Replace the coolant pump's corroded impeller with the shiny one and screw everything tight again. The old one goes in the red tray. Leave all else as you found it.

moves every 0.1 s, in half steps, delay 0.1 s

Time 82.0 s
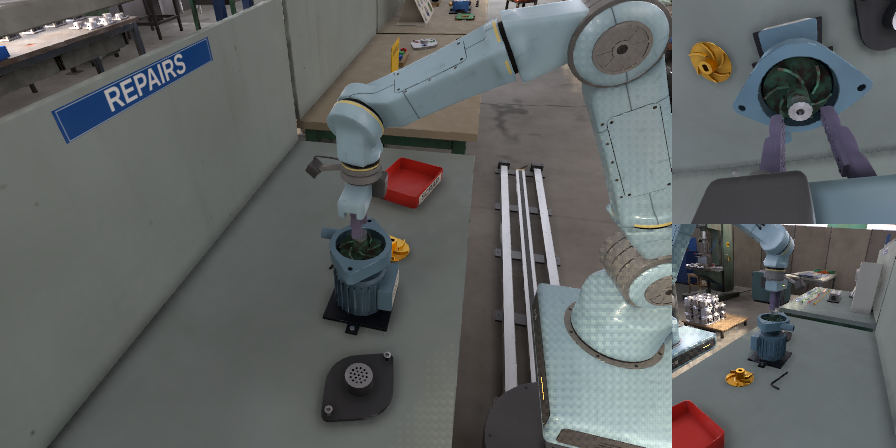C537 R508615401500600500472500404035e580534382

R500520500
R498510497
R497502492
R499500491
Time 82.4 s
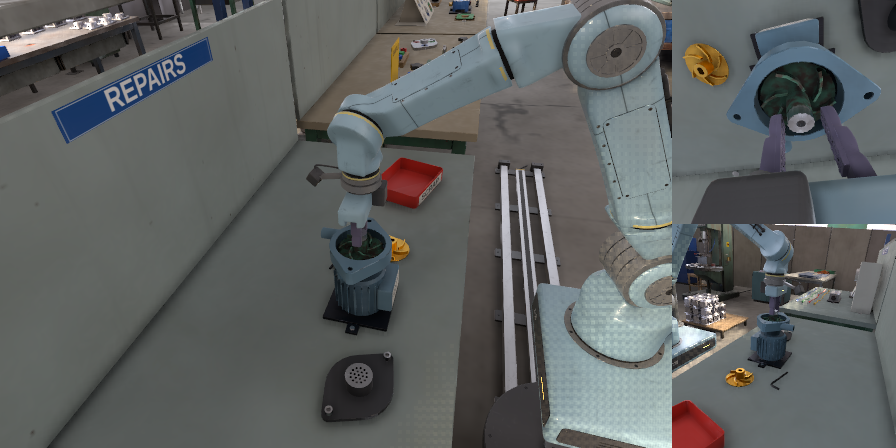C537 R508618401500600500472500404035e579534382

hold
hold
R500500500500500500475
hold
hold
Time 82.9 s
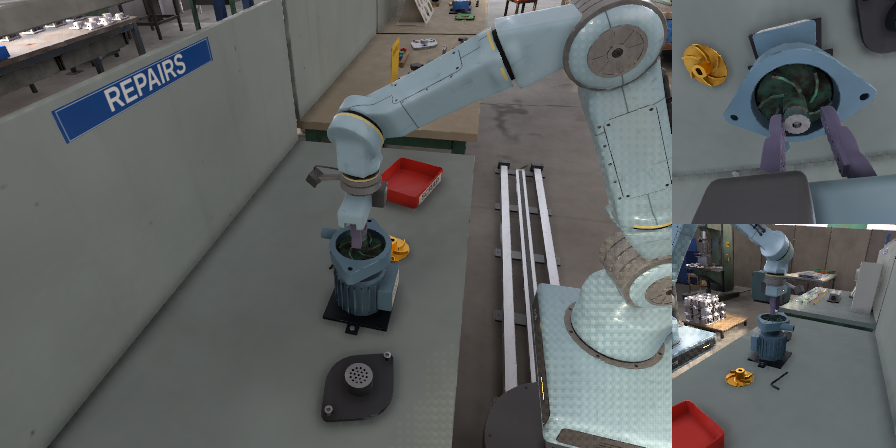C537 R508618400500600500472500404031e579534381

hold
hold
R500500500
hold
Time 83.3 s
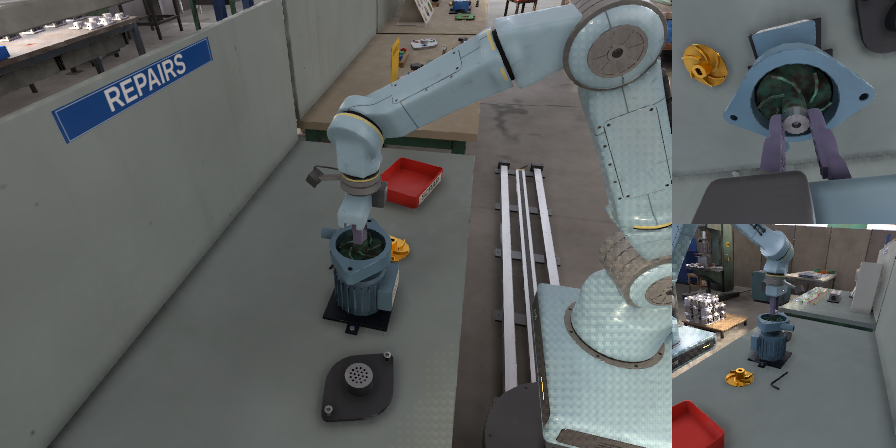C537 R508618400500600500472500404023e579534381

hold
R500500500500488500500
R499500498500476500500
R499500498500470500500e500500514
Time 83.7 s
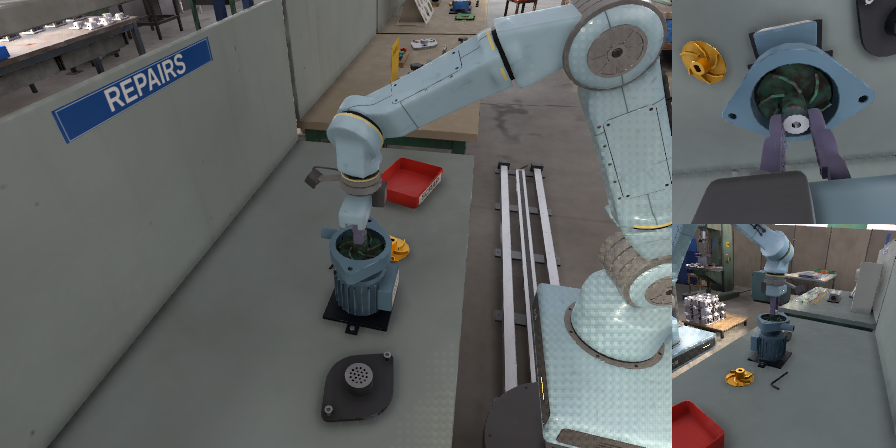C537 R507618400500600500480500402022e579534382

R497500499499464498500
R496500498500454500500
R495500496498444501500
R494500495498424501500
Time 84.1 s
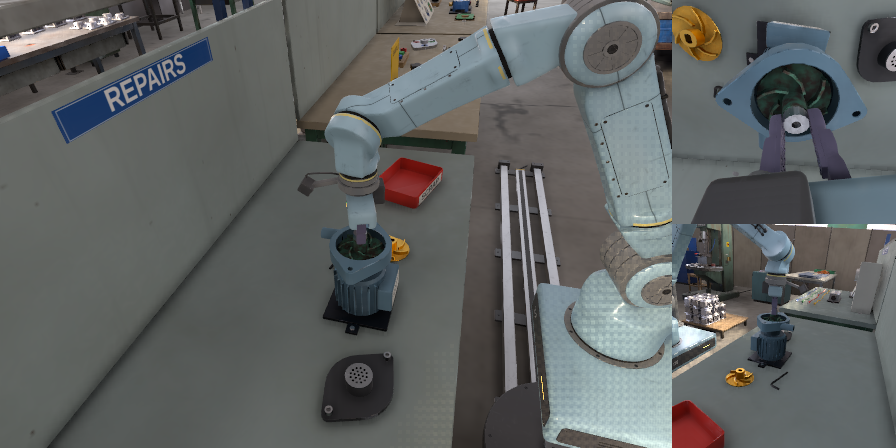C537 R506618400500600500514500401022e579535385

R493500493500404500500
R493500490500394500500
R495500489500394500500
R498500487500392500500
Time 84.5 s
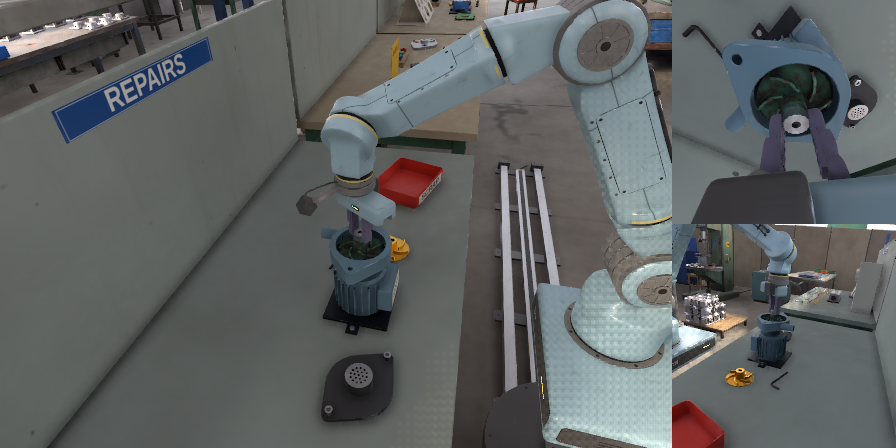C537 R505618399500600500578500437022e578535388

R500500486500388500500
R503500486500388500500
R506500484500388500500
R509500484500390500500
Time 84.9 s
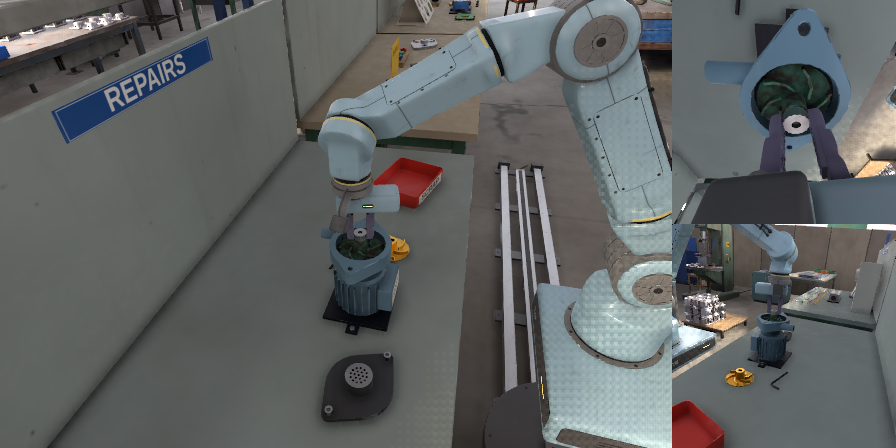C537 R504618397500600501599500516022e579536391

R510500486500390500500e510500522
R514500488498394501500
R515500490498394501500
R516500492500392500500
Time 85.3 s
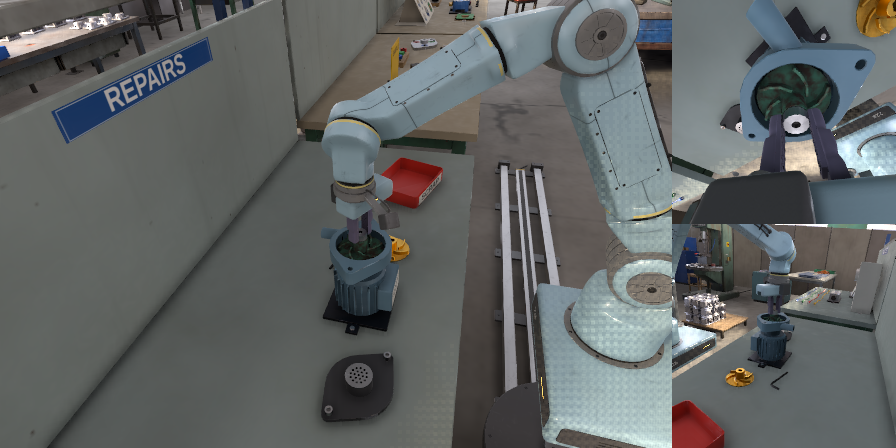C537 R505618395499600501555500583022e580536396

R518500495500394500500
R518498498500394500500
R517498500499394498500
R517498503502396499500
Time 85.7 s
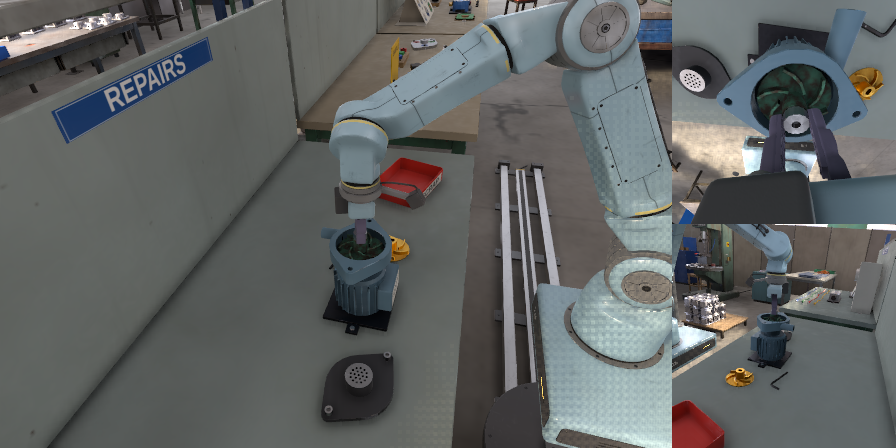C537 R507618395499600500477500597022e583536400

R516498506500396500500e510502529
R514498507500396500500
R511498509500394500500
R510498510501394502500
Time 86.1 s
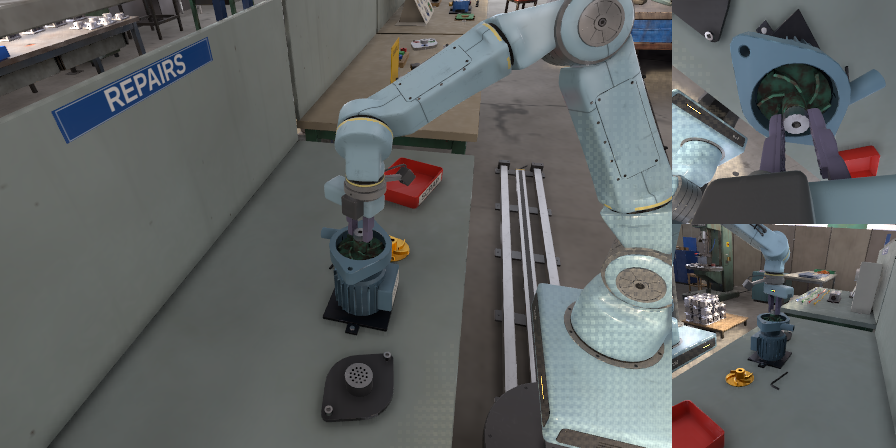C537 R509618396500600499414500551022e584536406

R508498512501394502500
R505498511501394502500
R502496511501402502500
R503496508501438502500
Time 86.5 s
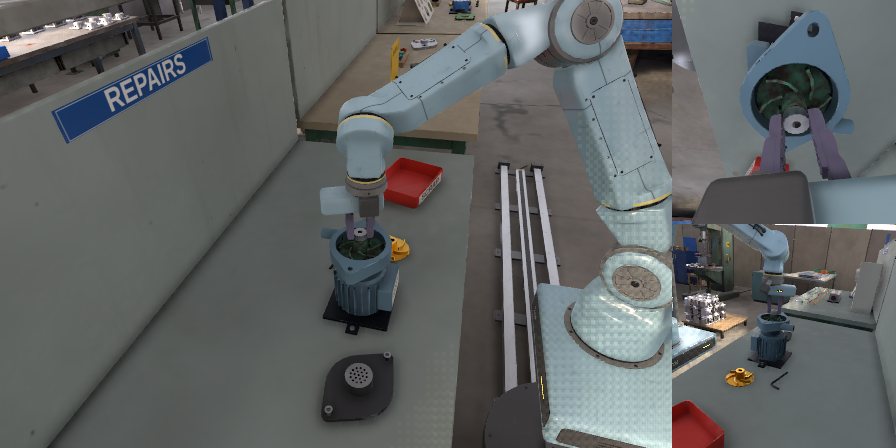C537 R509618398500600500403500476023e584539412

hold
hold
hold
R504498502500500500510
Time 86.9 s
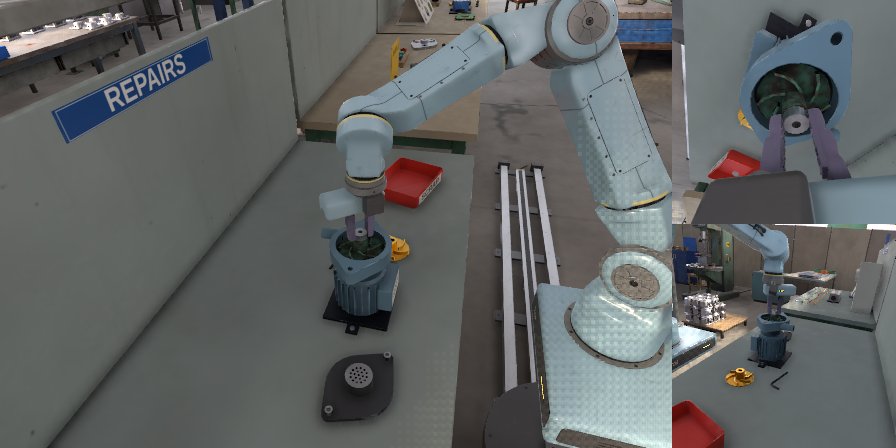C537 R509618398500600500406500467023e584539413

R506500501500508500508
R505500494500544500500e506494491
R504502485500584500500e504490478
R502500484500602500500
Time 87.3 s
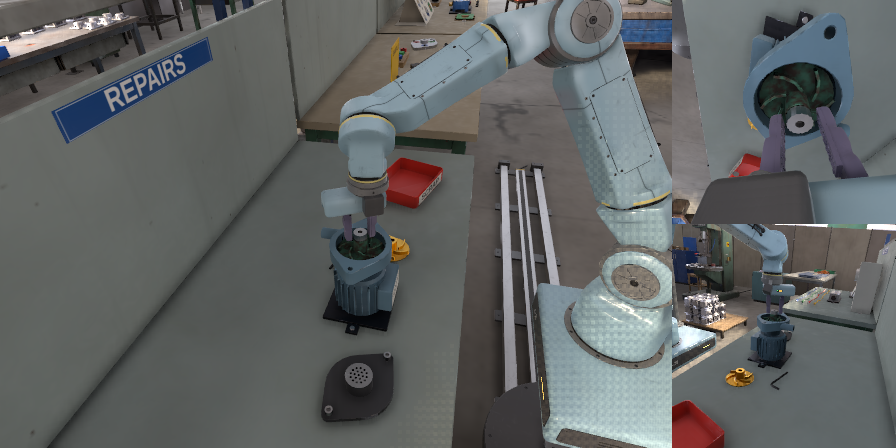C537 R510618397500600500400500499031e585538411

R497500485499604498500
R494500487499604498500
R492500488500602500500
R492500491500604500500
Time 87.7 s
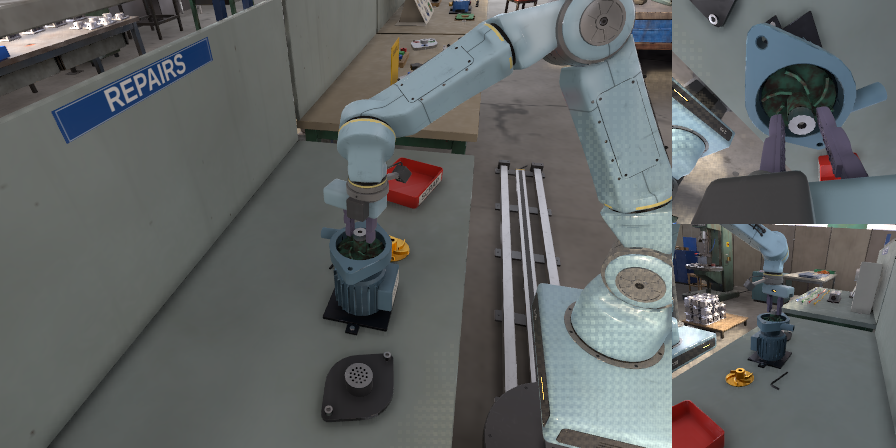C537 R509618394500600500429500571031e584536403

R488500493499602498500
R487500495501604497500
R486500497501604497500e487502485
R486500500500604500500e489502488
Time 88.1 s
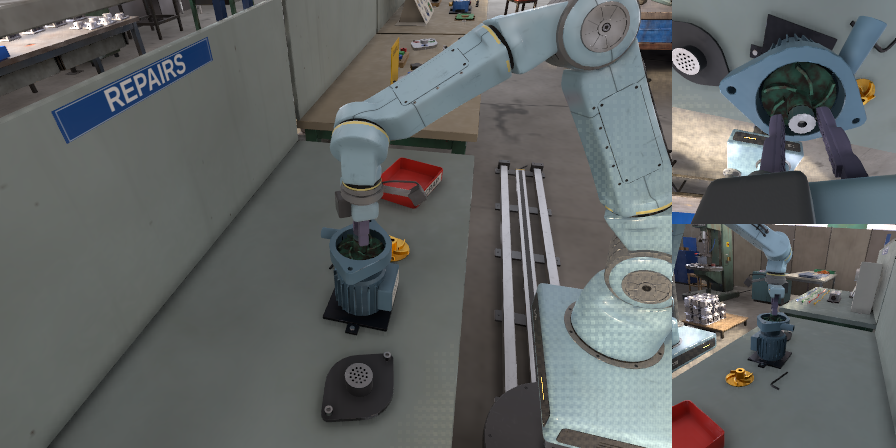C537 R507618393500600500491500600031e582535399

R487502506500604500500
R489500505499608498500
R488500508499610498500
R491500511501610497500
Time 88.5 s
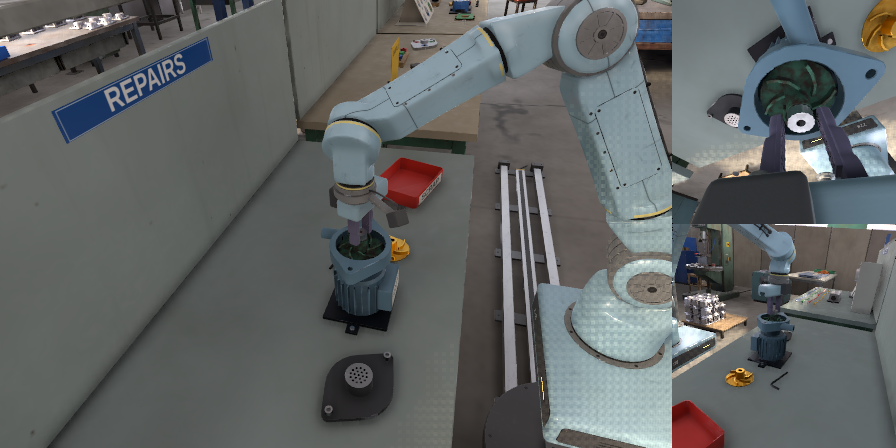C537 R504618394500600500573500568031e579536394

R495500513502610499500
R496500515500608500500
R498500516500610500500
R502500513499608498500e499500491
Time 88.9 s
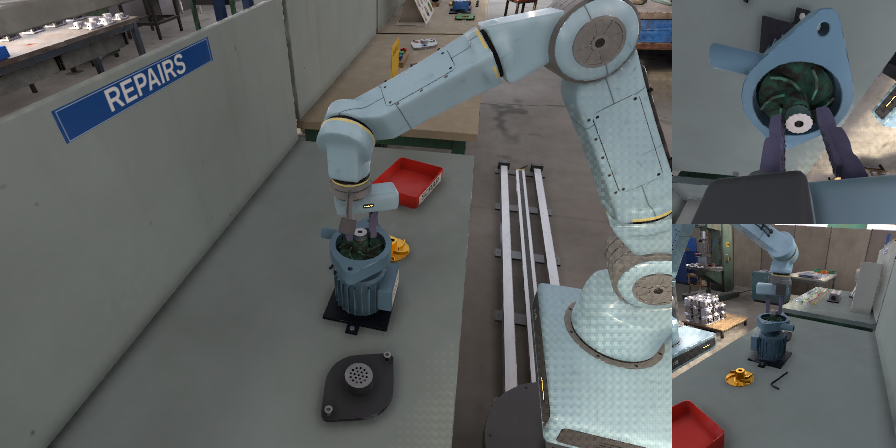C537 R503618398500600500600500491031e578536390

R506500513499608498500
R507500514500608500500
R510500510500608500500
R513500508500608500500
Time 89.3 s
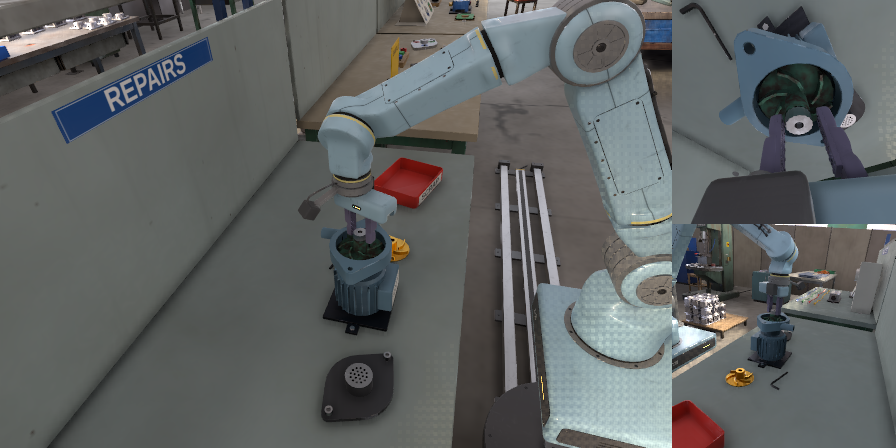C537 R505618400500600500561500421031e578535387

R513500505500608500500
R513500498500608500500
R512500497500592500486
R505498497500552500500
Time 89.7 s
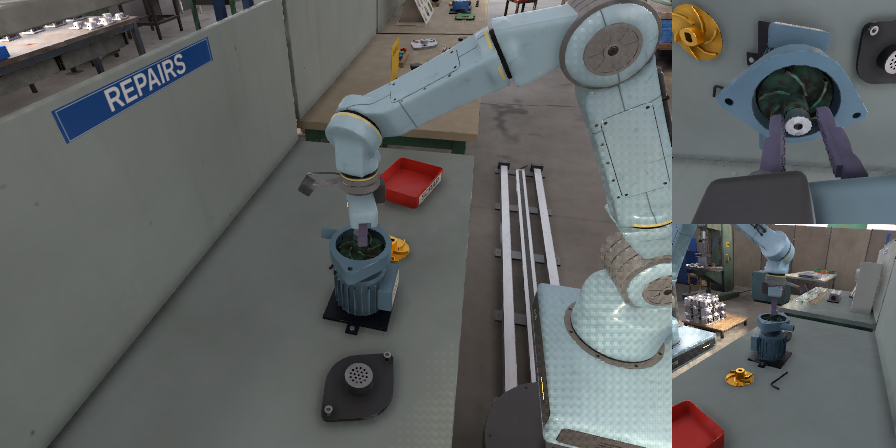C537 R508618400500600500489500401028e579534382

R501498497500504500500
R493500497500448500500e498502516
R491500497500408500500
R489500495500394500492
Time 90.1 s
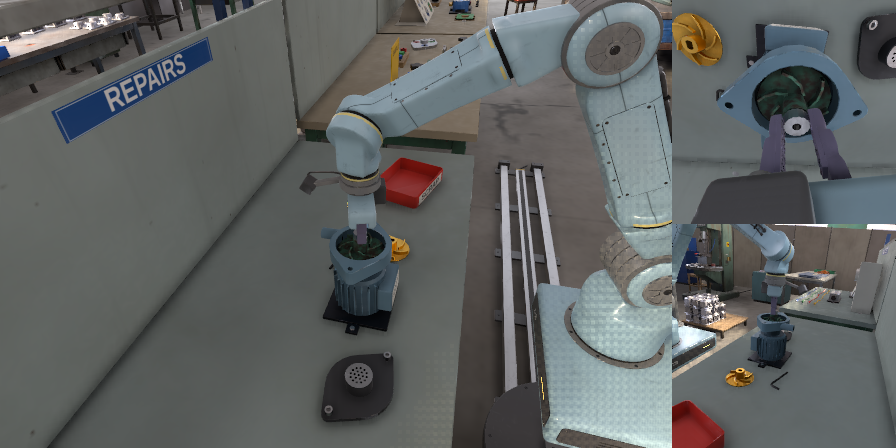C537 R507618400500600500518500402023e579535385

R490500492500392500500
R490500490500392500500
R494500487500392500500
R495500486498390501500
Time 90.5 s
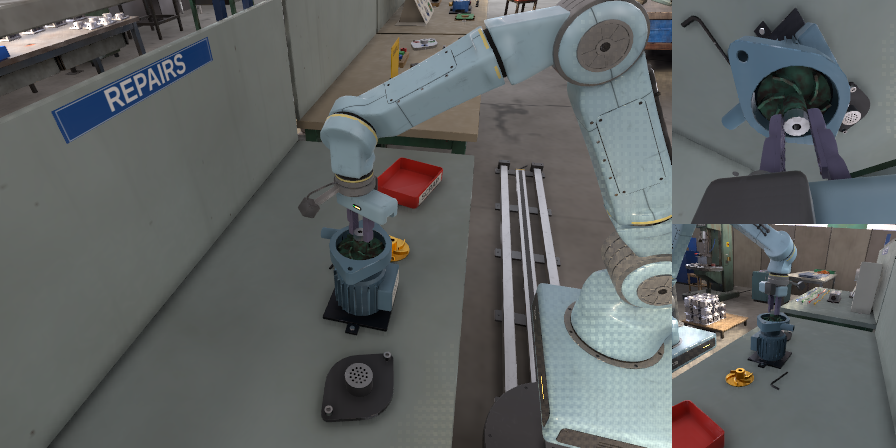C537 R505618400501600500577500437023e579535387

R497500485498388501500
R500500483500386500500
R503500483500386500500e506500523
R506500484498388501500
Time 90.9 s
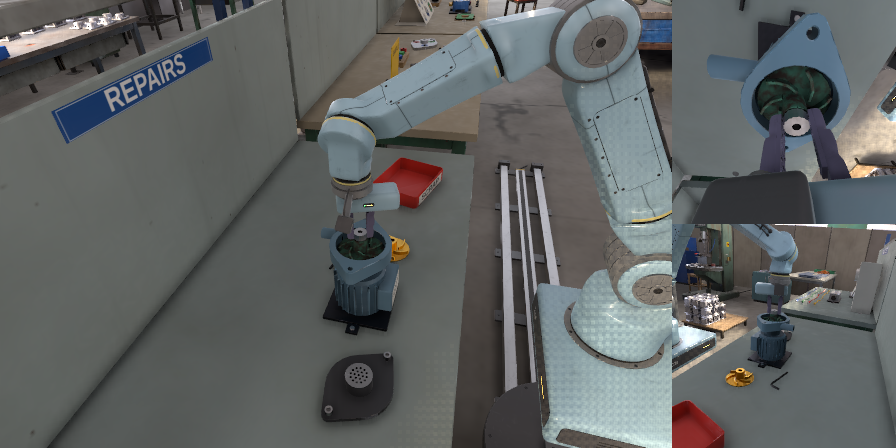C537 R504618397500600501597500525023e579536392

R509500484498390501500
R512500485500392500500
R514500488500392500500
R515500490499392498500
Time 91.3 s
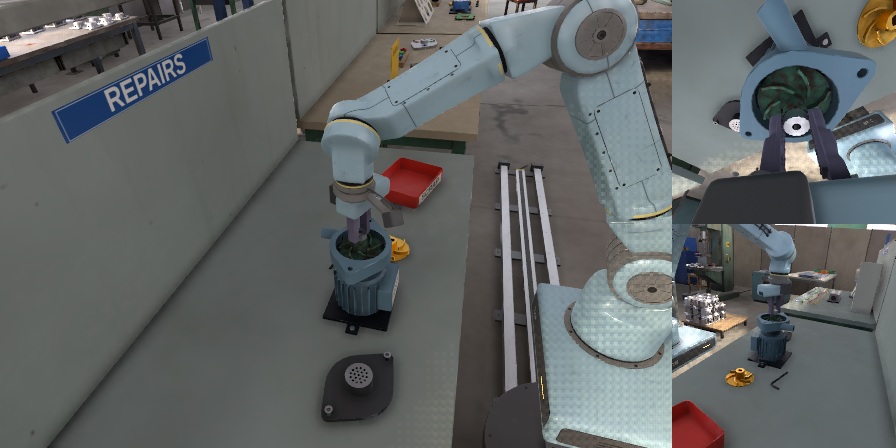C537 R505618395499600501548499588023e580536396

R514500493499392498500
R517500496500392500500
R516500499500394500500
R516500502500392500500e510504529
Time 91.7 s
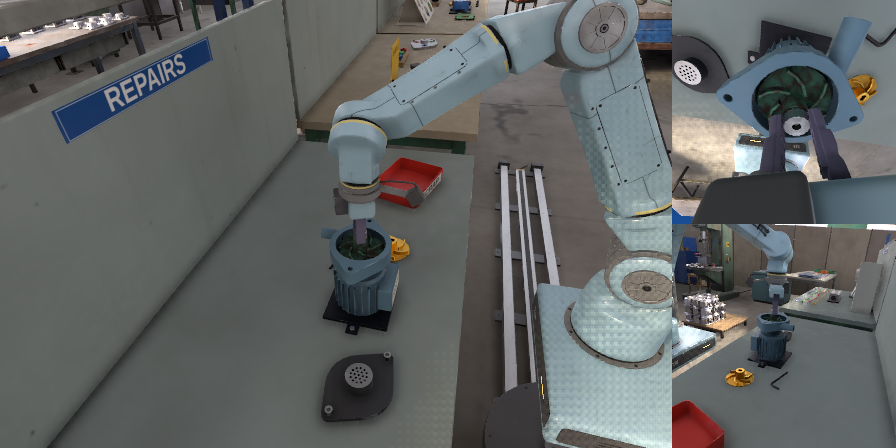C537 R507618394499600501478499598023e582536399

R512500504500392500500
R512500507500392500500
R510500508500394500500
R507500510500390500500
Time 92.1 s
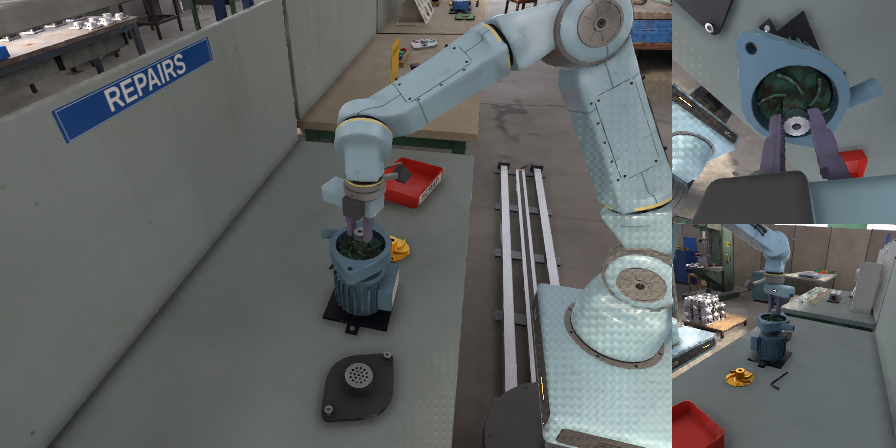C537 R509618396500600500410500543023e584537406

R504500509501394502500
R501500509499394503500
R498500508499402503500e500514539
R499500506499440503500
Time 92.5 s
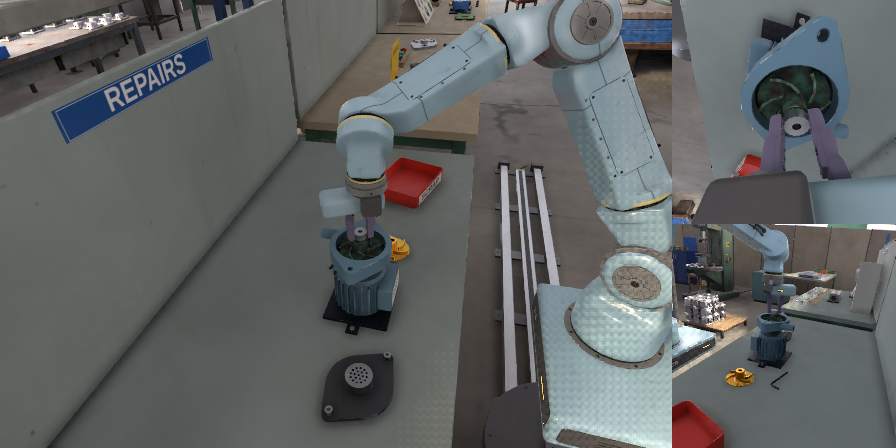C537 R510618398500600500403500474023e584538411

R498500501498478501500
hold
hold
R500500500500502500510
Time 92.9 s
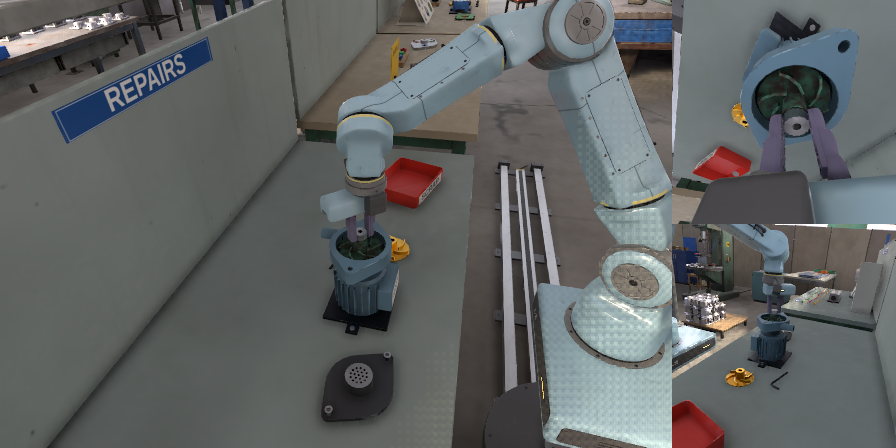C537 R509618398500600500410500457023e584540415

R502500499500508500508
R505500497500544500500
R507500493500584500500
R505500487500602500500
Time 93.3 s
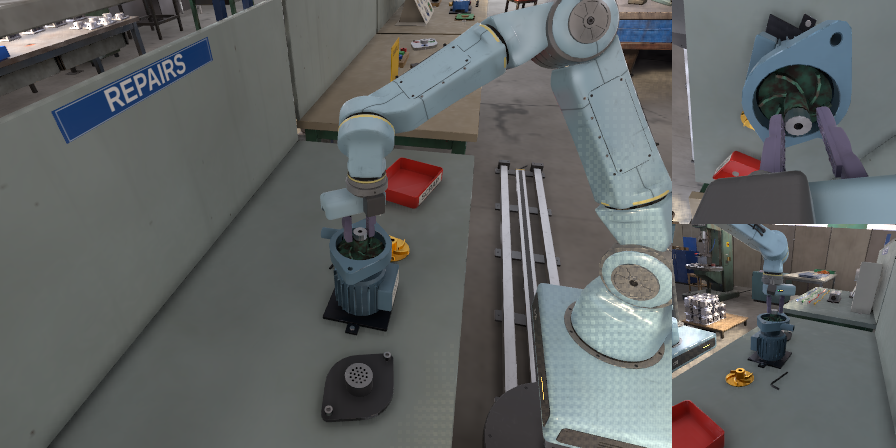C537 R510618397500600500401500489031e585538411

R500498486500602500500
R497498488499606498500
R494500487499606498500
R490500490501604497500e490498478
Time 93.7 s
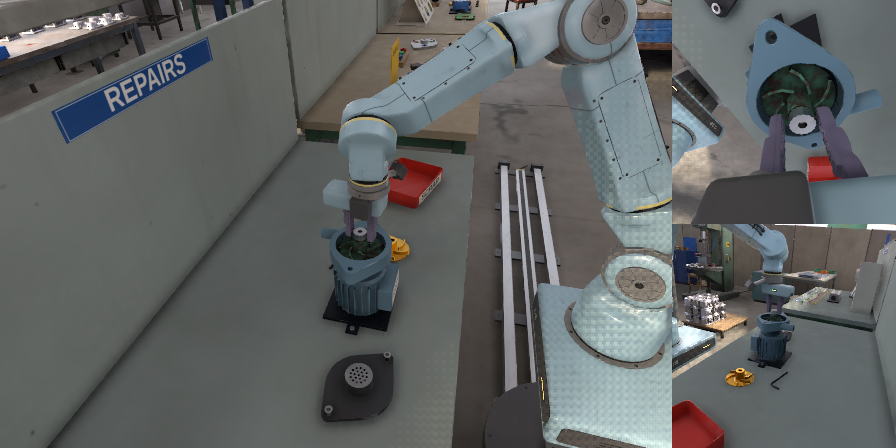C537 R510618394500600500422500563031e584536404

R489500491501604497500e489500481
R489502495500604500500e488500479
R488500496500602500500
R486500500499604498500
